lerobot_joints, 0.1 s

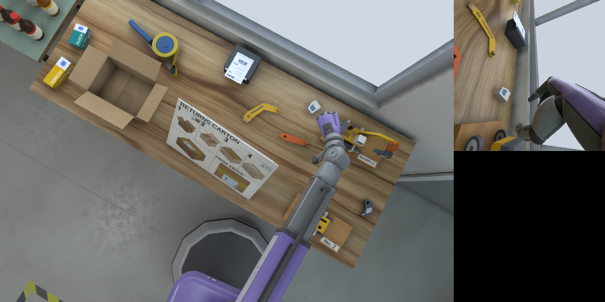R joints 10 80 174 38 -37 -93, 843 -70 143, 48 -28 -83, 62 77 11, 28, tips 15 15 122, 15 80 123, 6 36 87, -9 32 78, -18 32 70. Torso joints 694. Base. Camera 457 195 1416, 10 4 -99, 40 -92 1
{"j1.pos": 9.9, "j2.pos": 80.5, "j3.pos": 173.7, "j4.pos": 38.2, "j5.pos": -37.1, "j6.pos": -92.7, "grip.pos": 30, "thumb_x.pos": 14.9, "thumb_y.pos": 14.8, "thumb_z.pos": 121.9, "index_x.pos": 15.2, "index_y.pos": 80.0, "index_z.pos": 123.2, "middle_x.pos": 6.4, "middle_y.pos": 36.1, "middle_z.pos": 87.0, "ring_x.pos": -8.7, "ring_y.pos": 31.6, "ring_z.pos": 78.1, "little_x.pos": -18.5, "little_y.pos": 31.9, "little_z.pos": 70.5, "t1.pos": 694.3, "forward.pos": 0.0, "left.pos": 0.0, "turn_left.pos": 0.0}

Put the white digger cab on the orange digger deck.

{"j1.pos": 7.0, "j2.pos": 78.4, "j3.pos": 209.8, "j4.pos": 37.2, "j5.pos": -36.2, "j6.pos": -94.3, "grip.pos": 31, "thumb_x.pos": 14.9, "thumb_y.pos": 15.1, "thumb_z.pos": 122.0, "index_x.pos": 15.1, "index_y.pos": 80.0, "index_z.pos": 123.8, "middle_x.pos": 6.4, "middle_y.pos": 36.9, "middle_z.pos": 86.5, "ring_x.pos": -8.7, "ring_y.pos": 31.1, "ring_z.pos": 76.9, "little_x.pos": -17.8, "little_y.pos": 32.3, "little_z.pos": 70.3, "t1.pos": 694.3, "forward.pos": 0.0, "left.pos": -0.1, "turn_left.pos": 0.0}
